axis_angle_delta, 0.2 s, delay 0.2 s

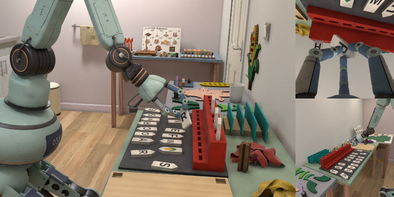R 502 -128 878, 77 4 -64, 17 95 27, 20, tips 0 -13 144, 18 7 146, -21 8 147. Base. Camera 527 -1133 1204, -12 95 -27, 99 13 2

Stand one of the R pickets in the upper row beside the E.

position: 5.0 3.6 1.9; rotation: 0.80 -0.12 -0.59 40.7; gripper: 0.6; thumb: 0.0 0.0 0.0; index: -0.9 -0.1 -0.3; middle: 0.9 -0.1 -0.3
base: 0.0 0.0 0.0
